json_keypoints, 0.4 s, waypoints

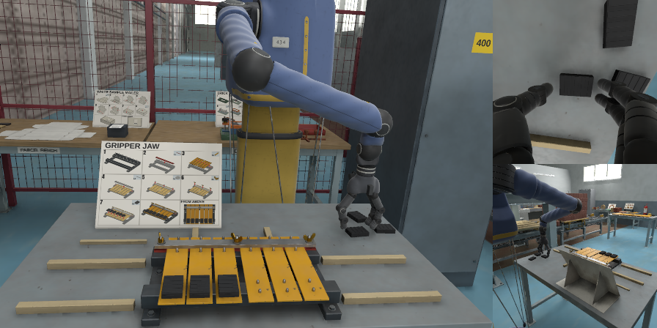R 592 155 44, 0 0 -100, -7 100 0, 79, tips 0 -51 176, 15 50 178, -15 50 178. Base. Camera 1698 -451 607, -94 17 -30, 17 98 5
{"arm": {"points": [592.0, 155.1, 163.6, 594.9, 105.5, 43.7, 588.3, 203.8, 43.4], "thumb": [0.0, -51.2, 176.4], "index": [15.2, 49.8, 178.3], "middle": [-15.2, 49.9, 178.3]}, "base": [0.0, 0.0, 0.000]}

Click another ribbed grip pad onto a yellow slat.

{"arm": {"points": [592.7, 154.9, 145.0, 595.2, 110.7, 25.0, 589.3, 199.0, 25.1], "thumb": [0.0, -46.7, 176.4], "index": [15.2, 45.3, 178.4], "middle": [-15.2, 45.4, 178.3]}, "base": [0.0, 0.0, 0.001]}
